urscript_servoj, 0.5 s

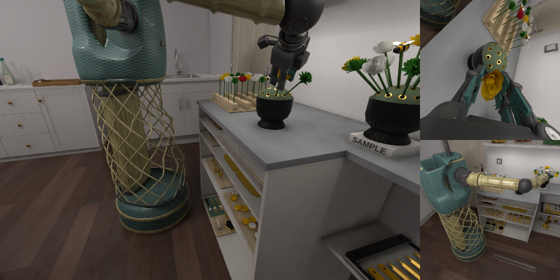R joints 93 63 74 76 146 71 -144, 808 -431 1084, 2 76 -64, 61 50 61, 32. Torso joints 786. Base. Camera 734 -1091 1146, -22 89 -40, 97 23 -1
servoj([1.6159, 1.1023, 1.2997, 1.3267, 2.5473, 1.2472, -2.5200])
rq_move(182)
set_torso([0.786])
set_base([0.000, 0.000, 0.0000])

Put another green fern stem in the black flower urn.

servoj([1.6052, 1.1023, 1.3007, 1.3252, 2.5563, 1.2399, -2.5266])
rq_move(134)
set_base([0.000, 0.000, 0.0005])
